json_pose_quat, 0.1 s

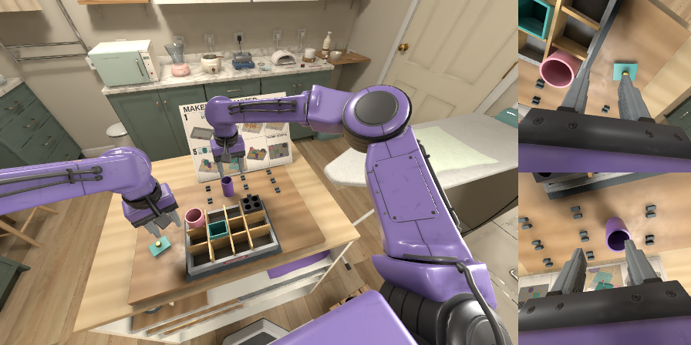R 574 -109 138, 0 0 -100, 8 100 0, 55. L 440 103 138, 0 0 -100, -22 98 0, 42. Base. Camera 126 -29 585, 65 -26 -71, -37 -93 0
{"right": {"position": [0.574, -0.109, 0.138], "rotation": [0.000, 0.042, 0.999, -0.002], "gripper": 0.055}, "left": {"position": [0.440, 0.103, 0.138], "rotation": [0.001, 0.111, -0.994, 0.002], "gripper": 0.042}, "base": [0.000, 0.000, 0.000]}

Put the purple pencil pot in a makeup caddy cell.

{"right": {"position": [0.575, -0.087, 0.129], "rotation": [0.001, 0.042, 0.999, 0.002]}, "left": {"position": [0.452, 0.148, 0.130], "rotation": [0.000, 0.175, -0.985, 0.001]}}
